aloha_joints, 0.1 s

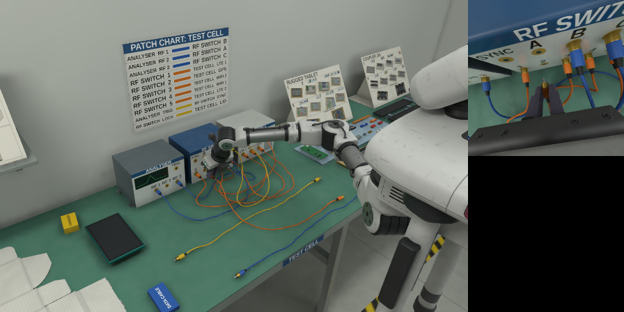R joints 35 95 -97 87 75 -68 55, 900 80 855, 42 1 -91, 2 -100 0, 13. Torso joints 587. Base. Camera -65 755 1666, 66 -54 -52, -62 -78 2
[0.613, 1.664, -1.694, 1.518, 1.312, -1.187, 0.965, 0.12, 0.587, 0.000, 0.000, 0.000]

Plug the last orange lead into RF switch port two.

[0.607, 1.658, -1.696, 1.507, 1.308, -1.187, 0.971, 0.00, 0.587, 0.000, 0.000, 0.000]
